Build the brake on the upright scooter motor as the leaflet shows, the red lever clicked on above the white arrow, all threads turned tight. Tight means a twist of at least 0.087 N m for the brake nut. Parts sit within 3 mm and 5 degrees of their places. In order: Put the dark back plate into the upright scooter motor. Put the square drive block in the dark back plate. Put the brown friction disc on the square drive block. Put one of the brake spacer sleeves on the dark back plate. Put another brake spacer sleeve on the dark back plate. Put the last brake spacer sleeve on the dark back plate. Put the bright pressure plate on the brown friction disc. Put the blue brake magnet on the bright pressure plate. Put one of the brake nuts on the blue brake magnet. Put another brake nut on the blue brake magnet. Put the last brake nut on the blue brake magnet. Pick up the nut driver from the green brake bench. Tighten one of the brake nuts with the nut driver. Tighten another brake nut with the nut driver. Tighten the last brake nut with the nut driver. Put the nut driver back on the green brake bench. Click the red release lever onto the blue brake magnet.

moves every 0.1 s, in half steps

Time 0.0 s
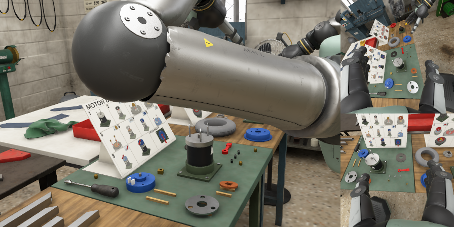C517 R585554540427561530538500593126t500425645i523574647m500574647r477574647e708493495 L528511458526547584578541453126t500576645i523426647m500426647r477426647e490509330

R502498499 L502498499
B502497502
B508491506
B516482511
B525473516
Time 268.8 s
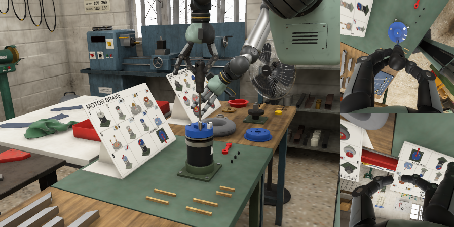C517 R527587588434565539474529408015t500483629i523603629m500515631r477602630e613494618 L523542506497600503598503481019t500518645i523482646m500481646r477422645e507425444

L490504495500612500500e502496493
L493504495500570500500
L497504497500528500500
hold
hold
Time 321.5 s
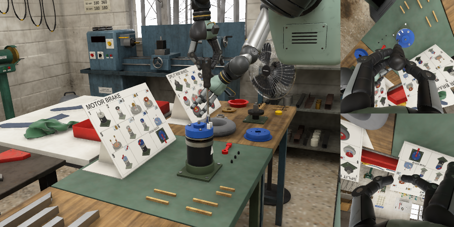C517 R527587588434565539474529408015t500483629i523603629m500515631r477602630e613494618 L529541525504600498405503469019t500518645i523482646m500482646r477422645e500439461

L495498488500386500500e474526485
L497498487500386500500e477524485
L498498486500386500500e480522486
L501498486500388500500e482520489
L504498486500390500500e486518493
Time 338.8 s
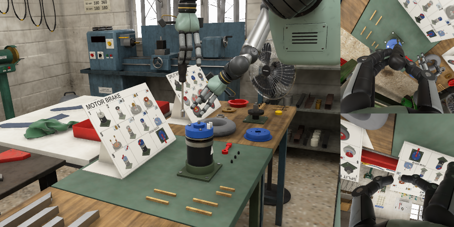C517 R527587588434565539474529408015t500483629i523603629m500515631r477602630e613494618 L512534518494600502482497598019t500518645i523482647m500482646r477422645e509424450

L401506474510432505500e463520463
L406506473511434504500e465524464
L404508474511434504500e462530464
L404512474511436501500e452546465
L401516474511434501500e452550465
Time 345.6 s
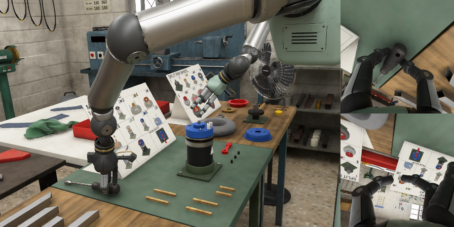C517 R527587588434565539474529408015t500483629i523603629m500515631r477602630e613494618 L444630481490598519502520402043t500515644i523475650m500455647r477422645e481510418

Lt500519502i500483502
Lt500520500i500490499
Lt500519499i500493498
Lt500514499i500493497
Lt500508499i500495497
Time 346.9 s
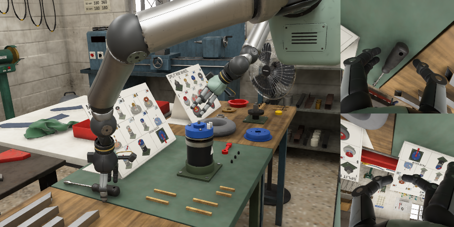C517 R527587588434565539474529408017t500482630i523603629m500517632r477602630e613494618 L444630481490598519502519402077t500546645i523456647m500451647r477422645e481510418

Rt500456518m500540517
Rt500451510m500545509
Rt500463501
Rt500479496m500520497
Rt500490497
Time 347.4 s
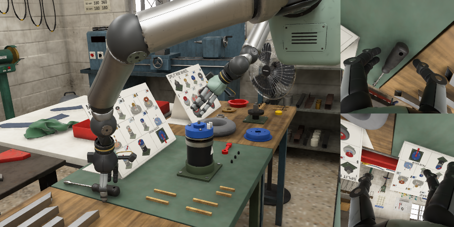C517 R527587588434565539474529408122t500429646i523603629m500569648r477602630e613494618 L444630481490598519502519402077t500546645i523456647m500451647r477422645e481510418

hold
R505500496t500501500m500499500 L502494499
R508506491503496495500t500505500m500494500e504510499 L502476499
R513514484505490485500t500509500m500491500e516518500 L502456499
R518520474506482476500t500510500m500490500e520526499 L506442498501508510500
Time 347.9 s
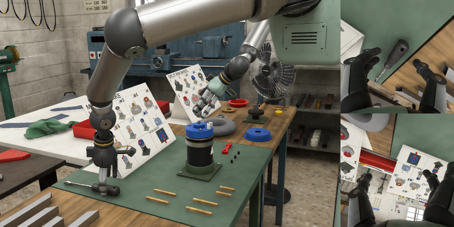C517 R528589586437568537482533408115t500432646i523603629m500565647r477602630e614496618 L444624481490598519502520402077t500546645i523456647m500451647r477422645e481508416

R524524469508478472500t500510500m500490500e502522499 L512438498501520523500
R525528468508474469500t500508500m500490500 L517436496500530534500
R525530468507472468500t500506499m500489499 L522436495501538544500
R525530468507474468500t500506499m500489500 L525436495497540549500
R524530469505472469500t500506499m500489500 L526436496493540551500e509470458
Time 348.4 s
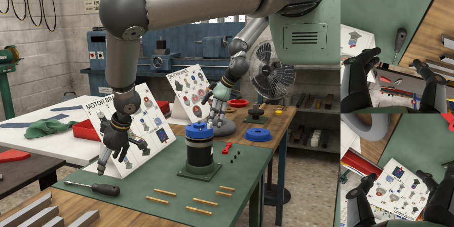C517 R534596577449581529512541409091t500442645i523603629m500551646r477602630e608500617 L448608481464590525468514406077t500546645i523456647m500451647r477422645e482498401

R522530471503472469500t500507499m500489500 L529438497490538550500e513486460
R525532471503470469500t500508500m500488500 L530438495489534552500e520506449
R524530469502468472500t500509500m500488500 L527442495486532551500e523518449
R522530468502468472500t500509500m500488500 L525444495485530550500e519512460
R522532468499468472500t500509500m500495500 L520456496487522540500e512508477
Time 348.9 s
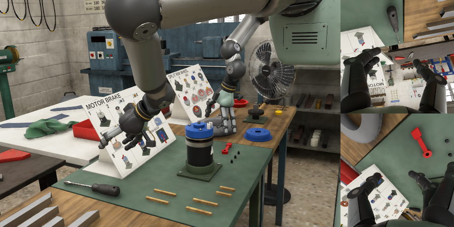C517 R541606568467593519551534421060t500454645i523603629m500532647r477602630e596501615 L455590480434568533440478424077t500546645i523456647m500451647r477422645e488497389

R521532469498468473500t500509500m500495500 L513470497492514528500e510512484
R521532469496466474500t500509500 L507484499496506514500e505510493
R522532468495466475500t500510500 L504496499498502504500e502506499
R524532469495466475500t500501500m500498500 L501498502
R522534471493466477500t500507499i500498502m500487497r500498502
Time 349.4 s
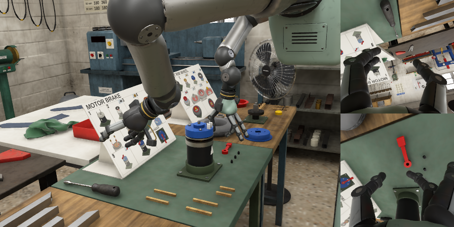C517 R547615560486599508580516441046t500464645i523603629m500528647r477602630e586503611 L455587480430563533439470427077t500546645i523456647m500451647r477422645e489499386

R519534473490468479500t500501500i500500501m500499500r500501499 L502498499501500502500
R516532476492470481500t500505500
R514526483493476485500t500504500m500506501r500501499
R509518489494484490500
R505510496496490495500i500501499
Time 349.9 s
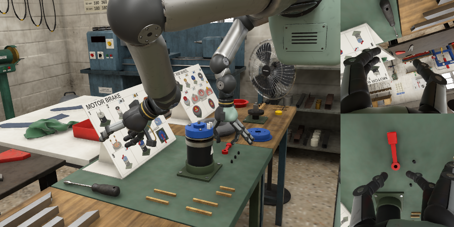C517 R551623554500600500592500460041t500469645i523601631m500528646r477603629e581507607 L455587480429562534439470427077t500546645i523456647m500451647r477422645e489499386

hold
Ri500502498
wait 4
R501498502
hold
hold
hold
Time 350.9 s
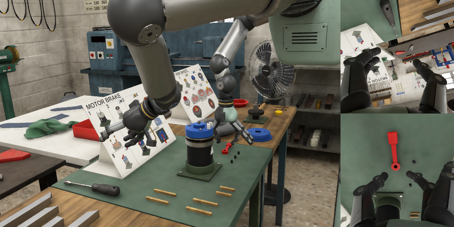C517 R551623555500600499592500461041t500470645i523601631m500528646r477603629e581507607 L455587480429562534439470427077t500546645i523456647m500451647r477422645e489499386

R501514504500502500500e493502495
R499526508
R500530506
R501530502
R503526500
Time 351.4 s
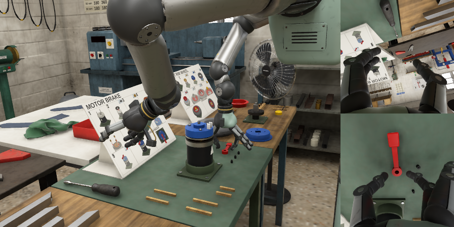C517 R550630556500600499592500460041t500470645i523601631m500528646r477603629e580510606 L455587480429562534439470427077t500546645i523456647m500451647r477422645e489499387

R503522500
R503512500
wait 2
Rt500501500i500502498m500499500
Rt500505500m500495500
hold
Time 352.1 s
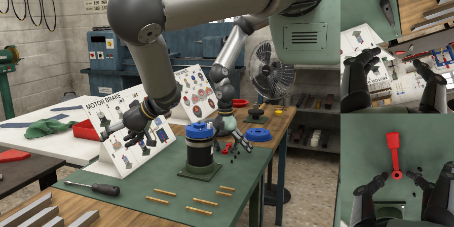C517 R550632556500600499592500460038t500471645i523600631m500527646r477603629e580512605 L455587480429562534439470427077t500546645i523456647m500451647r477422645e489499387

Rt500505500m500495500
Rt500505500m500495500
Rt500504500m500495500
Rt500504500m500495500
Rt500504500m500495500
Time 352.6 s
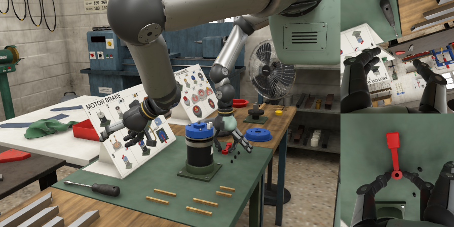C517 R550632556500600499592500460025t500477645i523600631m500520646r477603629e580511605 L455587480429562534439470427077t500546645i523456647m500451647r477422645e489499387

Rt500504500m500499500
Rt500508497i500501499m500488495r500498502
R502500499t500515494i500498502m500475489r500494505
Rt500522490i500495504m500466482
R502496499i500493505m500468483r500494505
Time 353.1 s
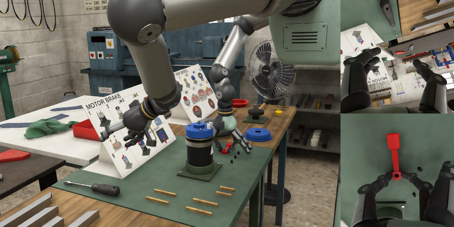C517 R550632556500600499592500460018t500480644i523598634m500516646r477598633e580512605 L455587480429562534439470427077t500546645i523456647m500451647r477422645e489499387

R503480500t500519492i500493505m500472486r500494505
R502460499500504500500t500521491i500493505m500470485r500494505
R499440498500522500500t500516493i500493504m500477488r500493505
R497422497500540500500t500511496i500493504m500485494
R495410491500552500500t500509497i500495503m500488495e498456507
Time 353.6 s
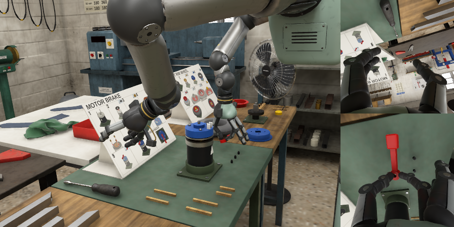C517 R550617556499600499582500442009t500483643i523585642m500510644r477589640e583505608 L455587480429562534439470427077t500546645i523456647m500451647r477422645e489499387

R490402482500558500500t500511496i500494503m500484493r500498501
R482398473500560500500t500514494m500481490r500498501
R473402465502562499500t500517493i500497501m500478488r500498501
R468410456502562499500t500519491i500497501m500475485r500497502e449454477
R462416449500562500500t500522489i500497501m500472482r500497502e436434465 Le498500504
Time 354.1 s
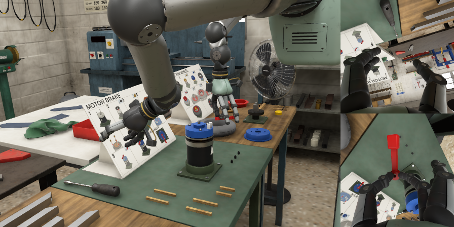C517 R544593548499600500542501409009t500483644i523580644m500510644r477586641e576492607 L455587480429562534439470427077t500546645i523456647m500451647r477422645e489499386

R458428441499560498500e430420455
R451436434499562498500r500499500e428432443
R445446426500564500500e427450433
R445462423500562500500e432456429
R442480423498560501500r500497501e434476422
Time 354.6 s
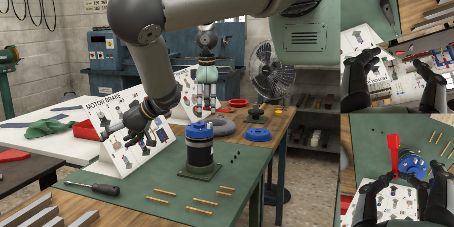C517 R530578529499600500485500401009t500483644i523578645m500510644r477584642e557475590 L455587480429562534439470427077t500546645i523456647m500451647r477422645e489499386

R449500431498554501500e445506432
R463518450498544501500r500496502
R482526473498530501500r500496502
R497520490498516501500
Rt500519491m500475485
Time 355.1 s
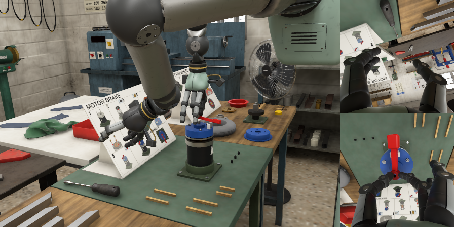C517 R521582517499600500452499412009t500483644i523578645m500510644r477578645e548479579 L455587480429562534439470427077t500546645i523456647m500451647r477422645e489499387

Rt500514494i500498501m500482491r500497501
R503498500t500508497i500497501m500490496
R502500499501498502500i500499501
R503504497505494512500r500501500
R507508496507490523500i500501500
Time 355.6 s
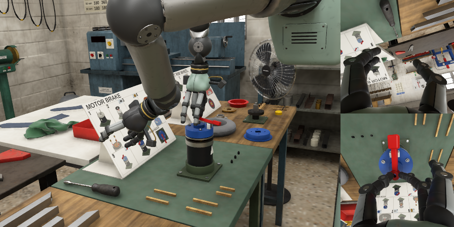C517 R521582517495600501454499411009t500483644i523577646m500510644r477576646e547480578 L455587480429562534439470427077t500546645i523456647m500451647r477422645e489499387

R509508495508488528500
R507508496507488523500
R505508496504492515500t500511495i500501499m500486493r500500499
Rt500514494m500482491
R500506497500500500500t500517493m500479489
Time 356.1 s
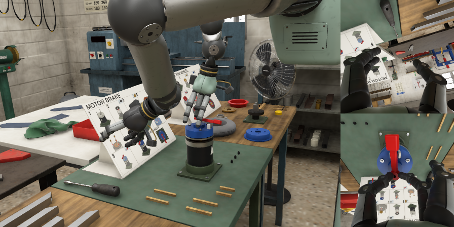C517 R522583516478597506461497408009t500482644i523577645m500509644r477577645e546480576 L455587480429562534439470427077t500546645i523456647m500451647r477422645e489499387

Rt500519491m500476486r500501500
R502506499t500522489m500472483
R502510499492502509500
R500514500487506516500
R498516501485506516500
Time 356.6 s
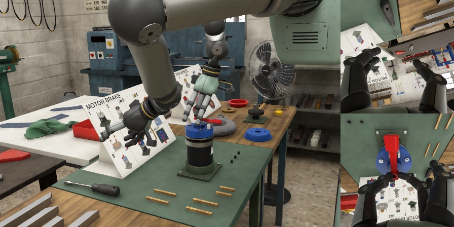C517 R522583517472596502460490409009t500482643i523578645m500509643r477578645e548481579 L456587480429562534439470427077t500546645i523456647m500451647r477422645e489499387

R496520501486504514500
R494520500489504509500
hold
R495518494497500500500
hold
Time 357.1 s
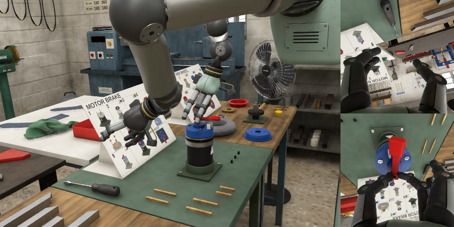C517 R521584517467594498459484410009t500482643i523578645m500509643r477578645e551483584 L456587480429562534439470427077t500546645i523456647m500451647r477422645e489499387

hold
R492524491497494503500
R491530489497488505500
R491534487497486505500e505528509
R490538485495486504500e503526510
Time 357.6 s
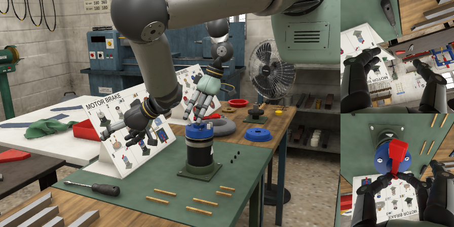C517 R521584517464593496466483408009t500481642i523578645m500508642r477578645e552483586 L456587480429562534439470427077t500546645i523456647m500451647r477422645e489499387

R489538483496490501500e507530505
Rm500475486
hold
hold
R484546485493498498500
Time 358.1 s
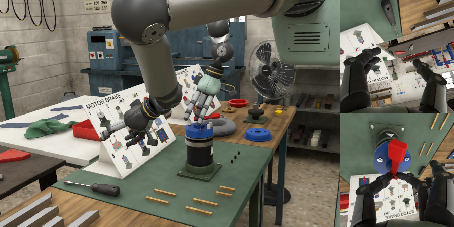C517 R521584517464593495470483406009t500480642i523578645m500507642r477578645e552483586 L456587480429562534439470427077t500546645i523456647m500451647r477422645e489499387

R479554481
R479558478493496495500
R495502497500500500500t500524492m500479489
R496500495500500500500t500520494i500502499m500484493r500502499
hold
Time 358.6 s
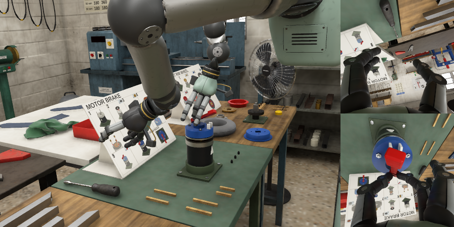C517 R518584518464593496471485406008t500481643i523578645m500506642r477578645e552483586 L455587480429562534439470427077t500546645i523456647m500451647r477422645e489500386

Rt500518493i500504499m500483491r500504498
Rt500519493i500503499m500482491
Rt500520493m500481490r500502499
R509502495t500521492m500480489
R509500492t500521491i500499500m500478487r500499500
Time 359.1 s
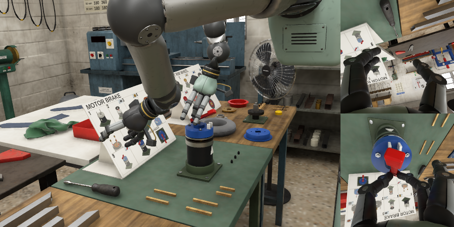C517 R518584518464593495471484406007t500482644i523581644m500507643r477581643e553483586 L455587480429562534439470427077t500546645i523456647m500451647r477422645e489499386

R508498494t500522490m500477486r500499501
R508492494i500498501m500476485r500498501
R507490496
R504488499 L503500500
R501486502t500518492i500497501m500481489r500498501
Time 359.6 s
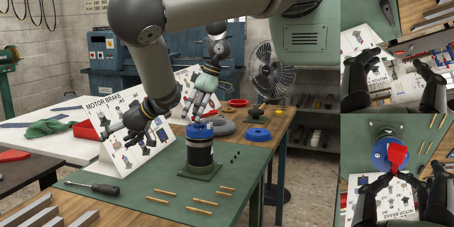C517 R519582517464593495471484406008t500482644i523579644m500507643r477579645e553481586 L455587480429562534439470427077t500546645i523456647m500451647r477422645e489499386

R501486502t500512496i500496502m500489495r500496502
R503490503t500509497m500493497r500497501
R504496502i500499500r500499500
hold
hold
hold
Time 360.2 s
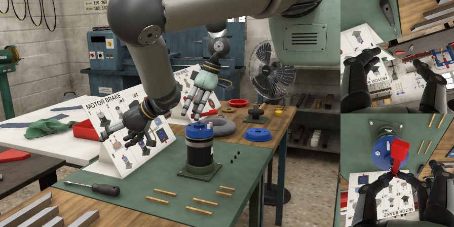C517 R519580517464593495471483406008t500482644i523576645m500508643r477577645e553480587 L455587480429562534439470427077t500546645i523456647m500451647r477422645e489499386

hold
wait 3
R507500499507498499500
R507502496517498499500
R508504494526498496500e448478421
R508504491533496496500e442466395
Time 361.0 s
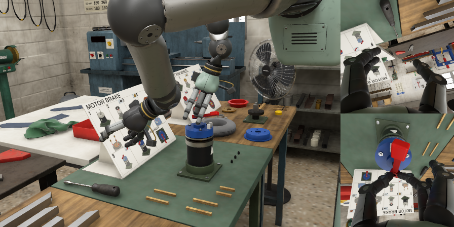C517 R520581517466594508472498404008t500482644i523576645m500508643r477577645e547478577 L455587480429562534439470427077t500546645i523456647m500451647r477422645e489499386

R509504489536494496500t500510496i500501500m500490495r500501500e445456374
R511504491535496494500t500509497m500492497e458458373
R510502494535496494500e469472374
R510502497532496494500e479490389
R509504498525498495500m500492496e488496415
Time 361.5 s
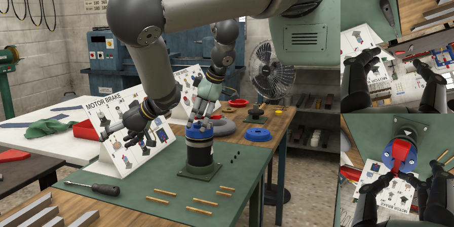C517 R522582515469589533477527406008t500483644i523577645m500508644r477578645e536469544 L455587480429562534439470427077t500546645i523456647m500451647r477422645e489499386

R507502496517498496500e494500437
R504500499510500499500e497500466
R503500500503500500500
hold
hold
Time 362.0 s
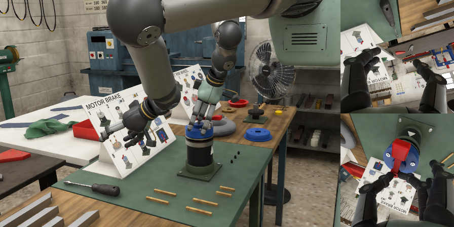C517 R522583515471587540478535409008t500483644i523577645m500509643r477578645e536469535 L455587480429562534439470427077t500546645i523456647m500451647r477422645e489499387

R504500499
R504504499
R503506500
R503508500
R504508502
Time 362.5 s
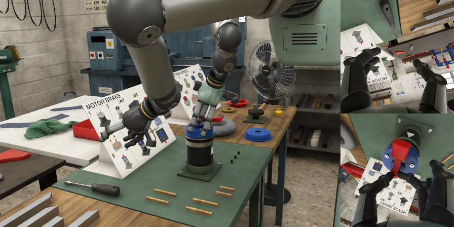C517 R523584515471587540478535409008t500483644i523577645m500509643r477578645e535470535 L455587480429562534439470427077t500546645i523456647m500451647r477422645e489499386

R504508502
R506506500
R504504499
R503502500
hold
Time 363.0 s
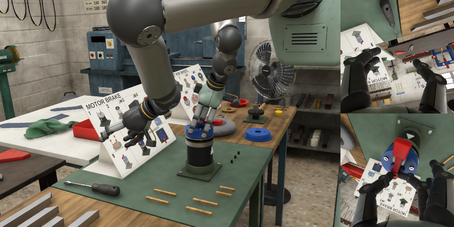C517 R523586515471587540478535409008t500483644i523577645m500509643r477578645e535471534 L455587480429562534439470427077t500546645i523456647m500451647r477422645e489499386

hold
Rt500508497
Rt500503498i500507497m500498499r500507497
R503500500t500494500i500516491m500510502r500516491
Rt500488501m500518503r500518489
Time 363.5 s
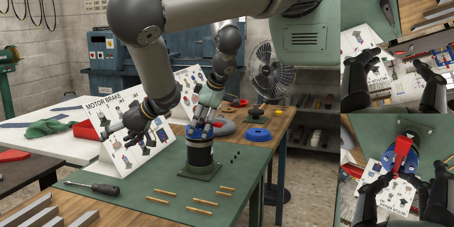C517 R523586515471587540478535409014t500481644i523587640m500513644r477588640e535471534 L455587480429562534439470427077t500546645i523456647m500451647r477422645e489499387

Rt500487502i500513491m500518503r500514491
Rt500491501i500512491r500512491
hold
Ri500506495m500502500
hold
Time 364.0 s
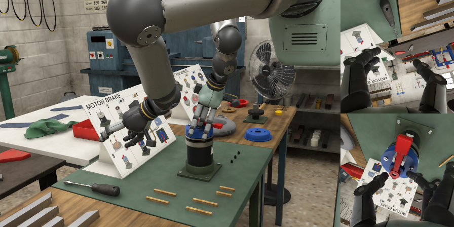C517 R523586515471587540478535409040t500470645i523602629m500528647r477601630e535471534 L455587480429562534439470427077t500546645i523456647m500451647r477422645e489499387

hold
hold
R503496503493504498500
R501492504488508495500
R501490507481512493500
R501492510477514491500
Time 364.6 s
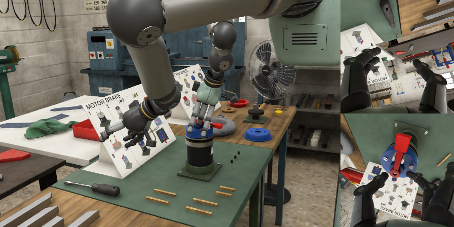C517 R523585515475590536475530408040t500470645i523602629m500528647r477601630e536470543 L455587480429562534439470427077t500546645i523456647m500451647r477422645e489499387

R501494510472516489500
R501496507472516489500
R498496507474518488500
R498496507474518485500
R501496507474516485500
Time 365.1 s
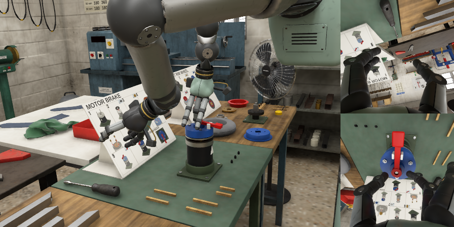C517 R522584517489598516463511408041t500470645i523602629m500528647r477601630e542470565 L455587480429562534439470427077t500546645i523456647m500451647r477422645e489499386

R501498507477516488500
R501498507482514489500e518508537
R501498504488508492500
R501498502495504497500
hold
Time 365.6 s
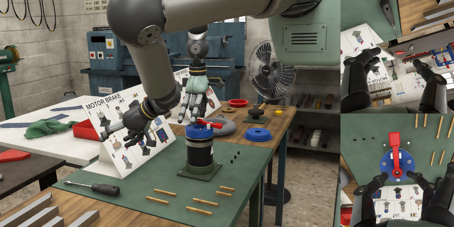C517 R521584518500600500453500412041t500470645i523602629m500528647r477601630e546472575 L455587480429562534439470427077t500546645i523456647m500451647r477422645e489499386

hold
hold
R504508502
R504514502
R503510500
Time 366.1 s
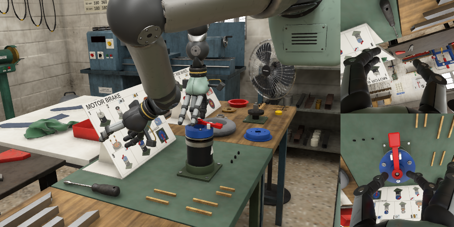C517 R522586518500600500453500412041t500470645i523602629m500528647r477601630e546473575 L455587480429562534439470427077t500546645i523456647m500451647r477422645e489499386

hold
hold
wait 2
Rt500502500m500498500
Rt500505500m500495500
hold
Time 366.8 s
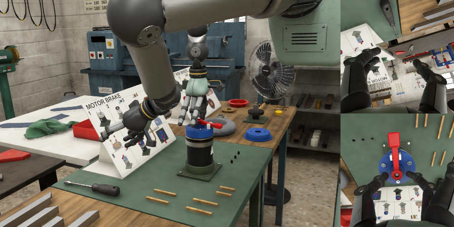C517 R521586517500600500453500412037t500472645i523602629m500527647r477601630e546474574 L455587480429562534439470427077t500546645i523456647m500451647r477422645e489499386

Rt500505500m500495500
Rt500505500m500495500
Rt500505500m500495500
Rt500505500m500495500
Rt500505500m500495500
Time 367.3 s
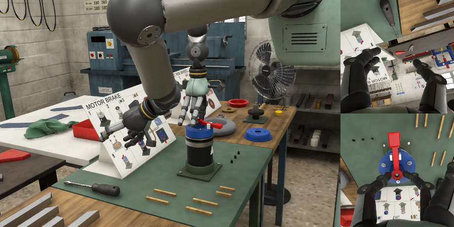C517 R521586517500600500453500412024t500478645i523602629m500520647r477601630e546474574 L455587480429562534439470427077t500546645i523456647m500451647r477422645e489499386

Rt500504499m500494498r500501499
Rt500513495i500496503m500479491r500499501
Rt500522490i500494505m500466482r500495504
Rt500525488i500494505m500463479r500493506
Rt500526487i500494505m500463479r500493505
